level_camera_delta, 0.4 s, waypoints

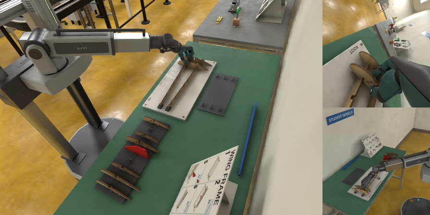R 87 751 1059, 37 91 -20, 52 -2 86, 24, tips 15 28 122, 24 67 123, 7 67 123, -8 29 71, -17 31 62. Base. Camera 794, -9 74 67, 99 12 0

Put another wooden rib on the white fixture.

R487451477500500500493t500505499i500497500m500498500r499502508l499502508 B500500500
